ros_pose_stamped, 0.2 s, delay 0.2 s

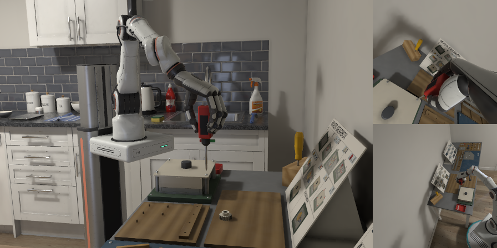R 669 -163 245, 5 0 -100, 86 50 4, 35, tips 22 39 176, 30 96 178, 5 95 179, -17 88 173, -39 91 155. Base. Camera 1460 -1108 471, -67 72 -17, 74 68 -2
pose: {position: {x: 0.6694, y: -0.1630, z: 0.2449}, orientation: {x: 0.498, y: 0.867, z: 0.014, w: 0.020}}
gripper: {position: 0.0353}
thumb: {thumb_x: 0.0222, thumb_y: 0.0388, thumb_z: 0.1758}
index: {index_x: 0.0296, index_y: 0.0957, index_z: 0.1785}
middle: {middle_x: 0.0055, middle_y: 0.0952, middle_z: 0.1786}
ring: {ring_x: -0.0174, ring_y: 0.0881, ring_z: 0.1726}
little: {little_x: -0.0393, little_y: 0.0908, little_z: 0.1550}
base: {forward: 0.0000, left: 0.0000, turn_left: 0.000}

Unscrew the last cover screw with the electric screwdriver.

pose: {position: {x: 0.6694, y: -0.1632, z: 0.2295}, orientation: {x: 0.497, y: 0.867, z: 0.014, w: 0.021}}
gripper: {position: 0.0201}
thumb: {thumb_x: 0.0258, thumb_y: 0.0756, thumb_z: 0.1628}
index: {index_x: 0.0288, index_y: 0.0719, index_z: 0.1712}
middle: {middle_x: 0.0060, middle_y: 0.0816, middle_z: 0.1738}
ring: {ring_x: -0.0174, ring_y: 0.0890, ring_z: 0.1727}
base: {forward: 0.0001, left: 0.0001, turn_left: -0.001}
